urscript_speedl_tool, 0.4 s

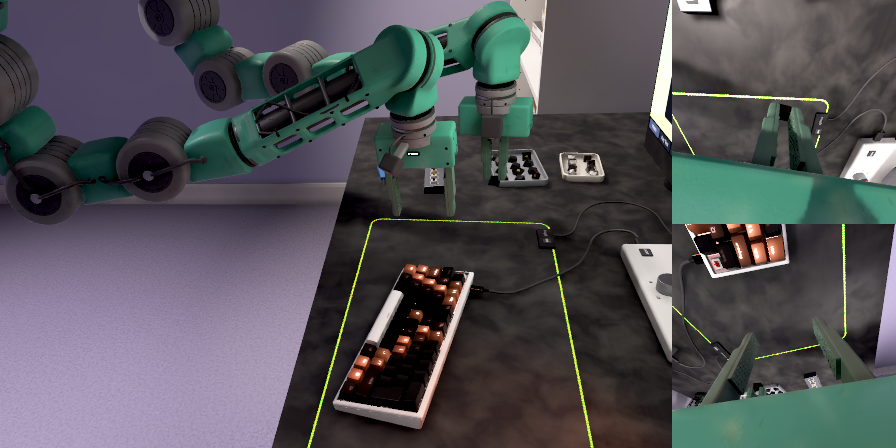R 102 473 880, 11 99 11, -96 7 27, 72. L 235 485 990, 3 100 -2, 93 -4 -37, 13. Base. Camera 561, -3 49 87, 100 7 0

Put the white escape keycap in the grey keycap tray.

speedl(in_tool([-0.234, 0.018, 0.054, -0.02, -0.18, -0.15]), a=5) # right
rq_move(198) # right
speedl(in_tool([0.174, 0.005, 0.000, 0.05, -0.01, 0.00]), a=5) # left
rq_move(254) # left
set_base([0.000, 0.000, 0.000])
